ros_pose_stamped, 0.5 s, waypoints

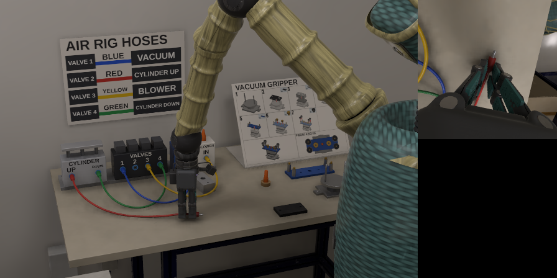R 614 -354 878, 0 0 -100, -18 98 1, 12. Camera 243 1122 1745, 19 -90 -39, -98 -21 0
pose: {position: {x: 0.6142, y: -0.3540, z: 0.8778}, orientation: {x: 0.092, y: -0.996, z: -0.003, w: 0.002}}
gripper: {position: 0.0123}

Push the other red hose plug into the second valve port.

pose: {position: {x: 0.6586, y: -0.3858, z: 0.9299}, orientation: {x: 0.346, y: -0.938, z: -0.003, w: 0.003}}
gripper: {position: 0.0000}
